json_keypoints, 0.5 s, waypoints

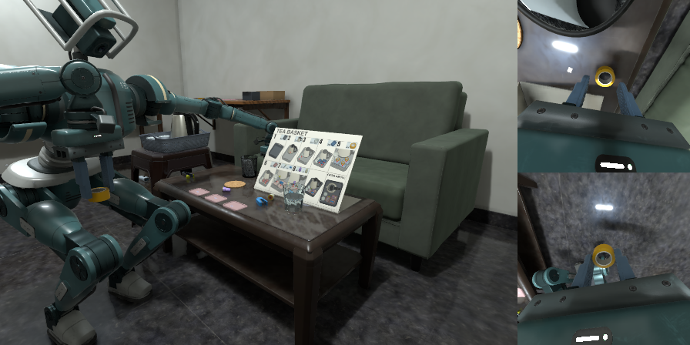R 361 -238 637, 0 0 -100, -4 -100 0, 37. L 336 710 449, 0 0 -100, 32 95 0, 51. Base. Camera 885 -595 817, -41 87 -26, 90 43 -1
{"right": {"points": [361.4, -237.7, 756.8, 362.4, -208.9, 636.9, 360.3, -266.3, 636.8]}, "left": {"points": [336.2, 710.0, 569.4, 347.4, 743.0, 449.3, 324.7, 676.2, 449.5]}, "base": [0.0, 0.0, 0.000]}

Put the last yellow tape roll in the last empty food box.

{"right": {"points": [361.7, -237.8, 756.8, 362.5, -210.2, 636.8, 360.5, -265.1, 636.7]}, "left": {"points": [336.3, 712.1, 540.3, 348.1, 744.7, 420.1, 324.6, 678.2, 420.5]}}
